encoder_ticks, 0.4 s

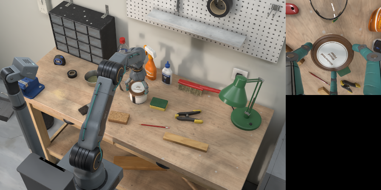R joints -7 43 77 -18 65 40, 663 78 105, 9 1 -100, 64 -77 5, 109, tips 0 -68 147, 53 32 146, -50 31 146. Torso joints 533. Camera -616 -690 1558, 60 35 -71, 49 -87 -1
1963,2537,2921,1844,2782,2506,109,0,-68,147,53,32,146,-50,31,146,533

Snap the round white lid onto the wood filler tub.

1961,2573,2855,1816,2869,2479,94,0,-34,146,10,8,137,-9,10,137,533
